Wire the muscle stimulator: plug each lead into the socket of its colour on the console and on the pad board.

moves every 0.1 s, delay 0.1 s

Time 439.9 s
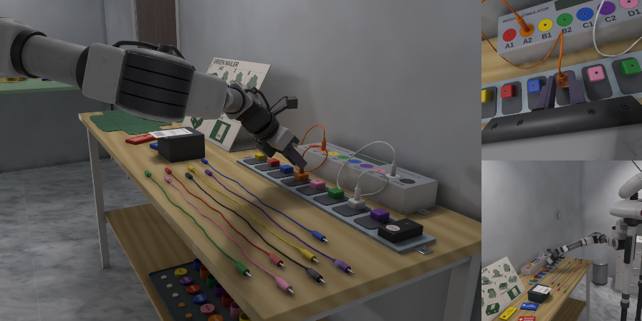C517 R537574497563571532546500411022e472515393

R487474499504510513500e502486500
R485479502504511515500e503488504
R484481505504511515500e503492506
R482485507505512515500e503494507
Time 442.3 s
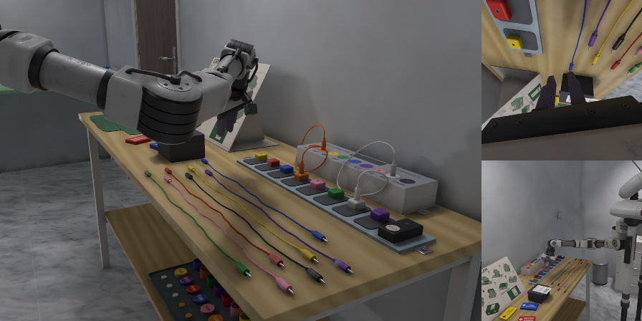C517 R490566525483586548428522434022e473529411

R483513512506512515500
R483515512505512516500
R484516511505511515500
R486519510504509513500
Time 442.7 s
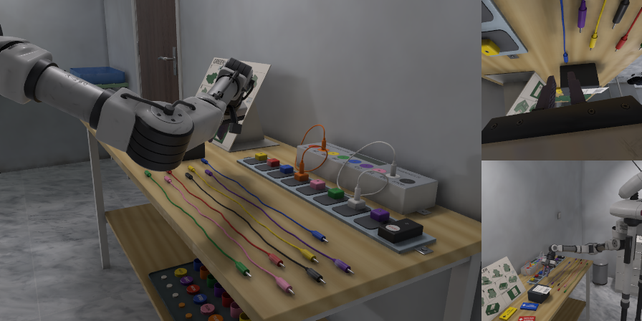C517 R483572530474577558414509449022e468539412

R488519508503507509500e490518499
R492512505502504505500
R497504502
hold
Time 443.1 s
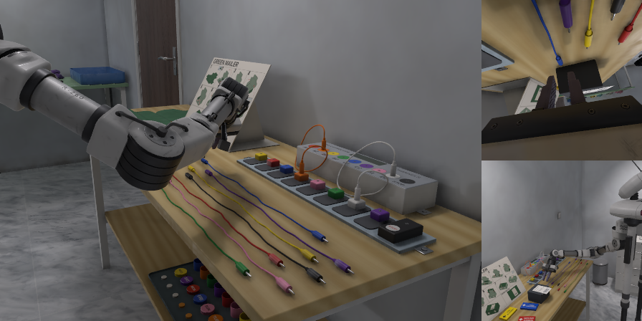C517 R478578533470571564410501457022e464548411

hold
R498509506500499500500
R495519512500498500500
R493525515500497500500
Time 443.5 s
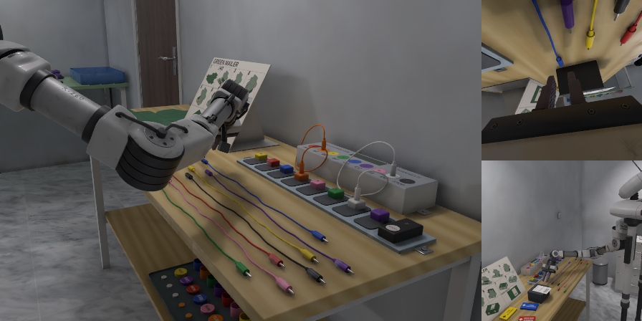C517 R478581535469571563410501456022e464549414

R494524513500497500500
R496520511500498500500
R497515508
R498508504
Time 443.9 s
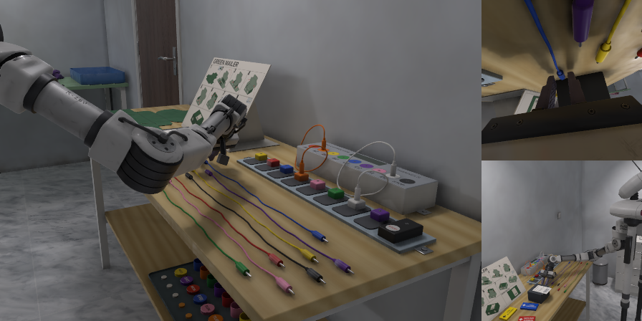C517 R476589540467571562412501453022e462551418

hold
hold
R500501500500500500478
hold
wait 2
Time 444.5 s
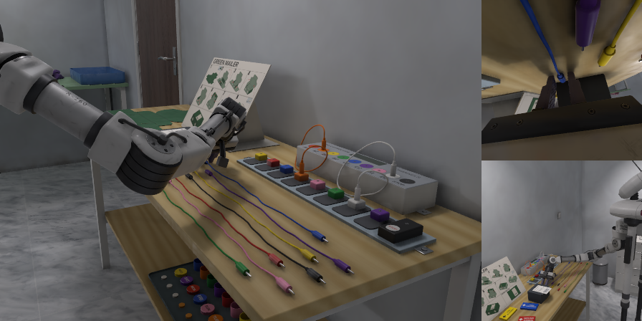C517 R475590540467571562412501453020e462552419

hold
hold
R501493500499499499500e505492499
R502477499499498497500e511483500
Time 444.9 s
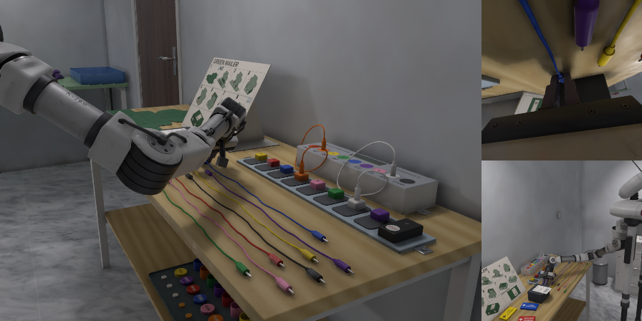C517 R475590540467571562412501453010e462552419

R506463498498495493500
R511458496496492488500
R516459494495489485500
R522461491495488484500e518461505
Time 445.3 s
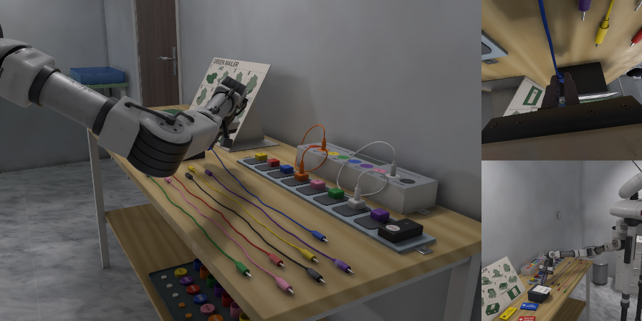C517 R479576539472578556417509445010e469539420

R527465489495488484500e515462504
R530469487495488484500e512464503
R533473486495488485500e510466503
R535477485495488484500
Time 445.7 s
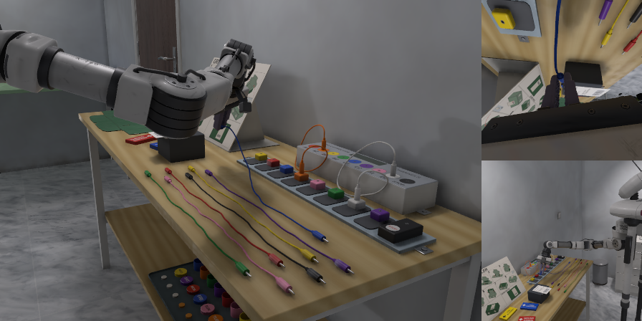C517 R488562535480586547429521432010e474527421

R536480485495489484500
R536482485495489484500
R536483484495488484500
R537485484495488484500e503477498
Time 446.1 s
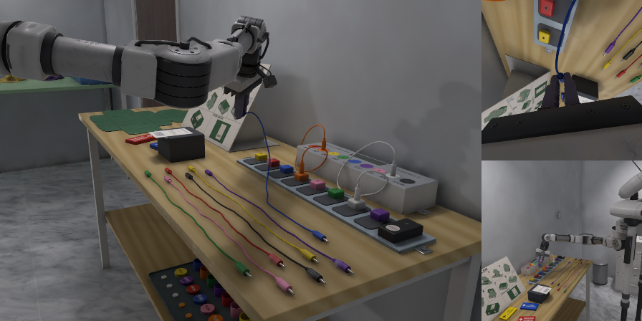C517 R505553528495593537450530419010e477514422

R538487484496489484500e502480495
R537489483496489484500e502483496
R537492483495488484500e501487496
R537493483495488484500e501488496
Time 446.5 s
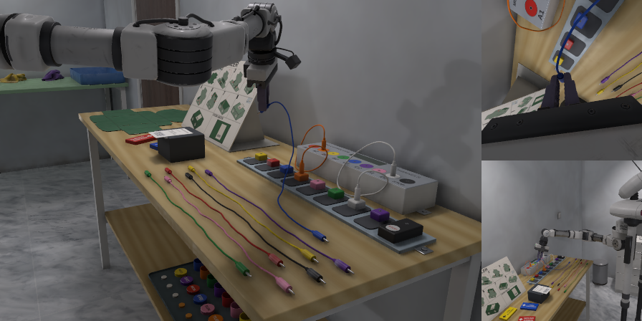C517 R518548521508594532470533411010e478508421

R537494483495488484500e500490493
R536495483495489484500e500493493
R536497483496489484500e500494491
R537499483496488484500
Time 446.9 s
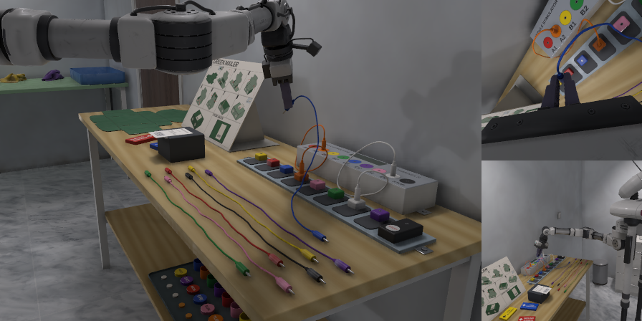C517 R534545514525593528493530405010e478504418

R536501483496488484500
R535503483495489484500
R535505483495489484500
R535507484495488484500e498502488
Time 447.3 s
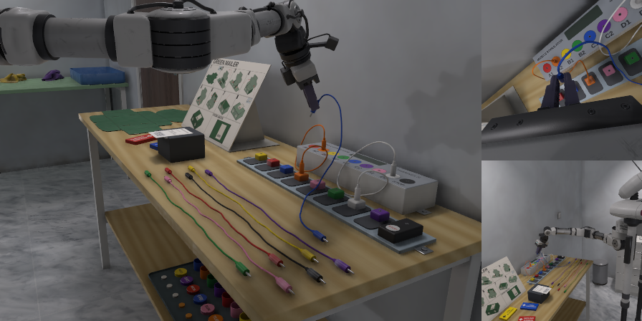C517 R549545507541587527516522404010e477503414

R534511484496488484500
R533515483496489484500
R529522486496489484500
R524531488496489485500
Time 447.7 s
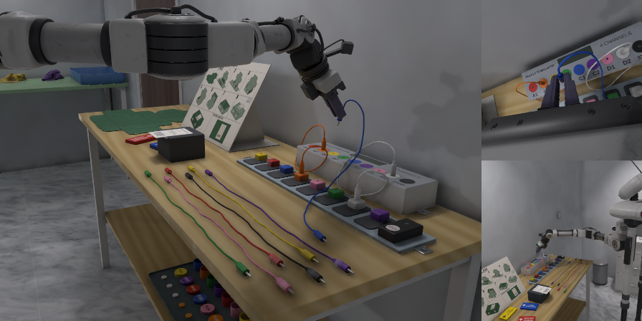C517 R563549499555578529536510407010e477506410

R517535492497492489500e497518495
R510535496499496494500
R504526499
R500514500
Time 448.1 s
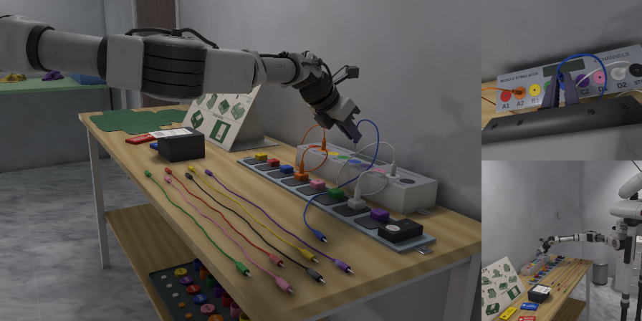C517 R571565496563570533547499412010e475516408

hold
hold
hold
hold
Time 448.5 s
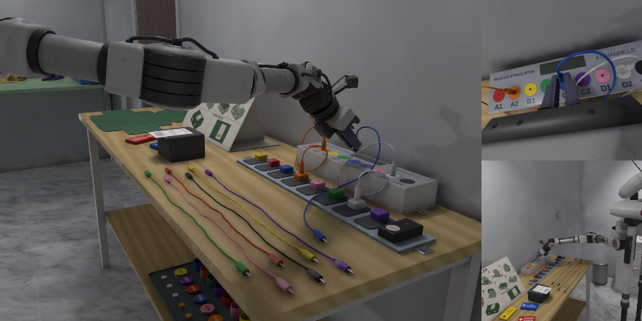C517 R571566496563570533547499412010e475516408

hold
R500505500
R501510500
R501512500
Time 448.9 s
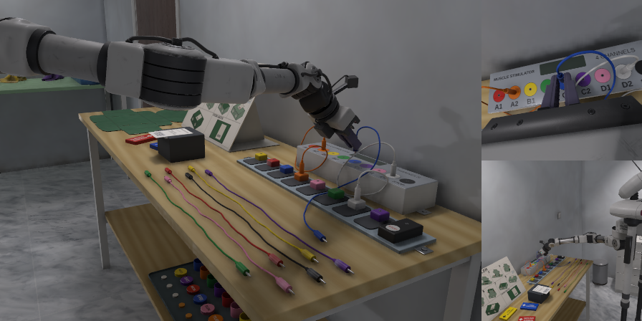C517 R571567496563570533547499412010e475516408

R500510501
R500511501
R500514500499500500500
R500517500498500502500
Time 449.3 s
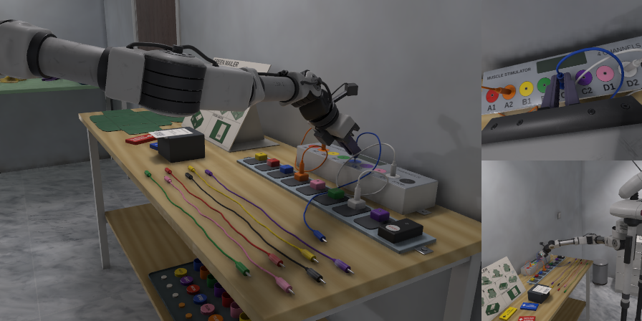C517 R571571496564570533547499412010e475519409

R500519500498500503500e501503508
R499519500
R500514500
R500506500499500502500
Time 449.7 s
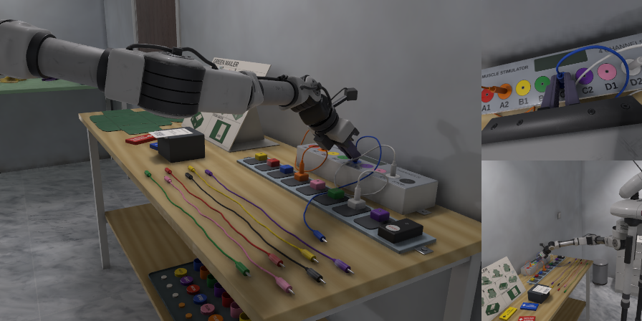C517 R571573496564570533547498412010e475520409

R500499500500500501500
R500497500
R500497500500500500500
hold
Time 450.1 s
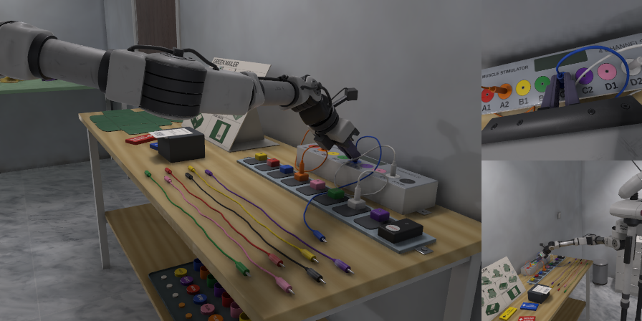C517 R571573496563570533547499412010e475520409

hold
R500497500500500499512
hold
hold
hold
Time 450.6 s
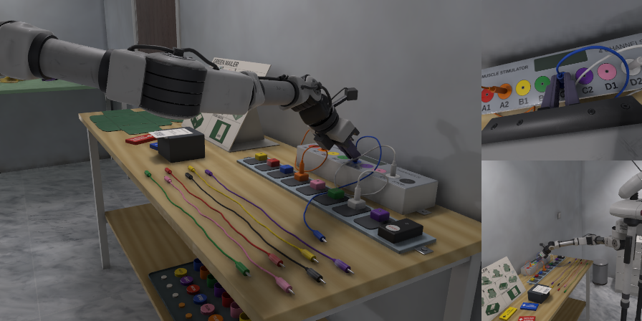C517 R571573496563570533547498412017e475519409

R498499499
R495487497499499501500
R491473494497498502500e501480488
R488468491492495503500
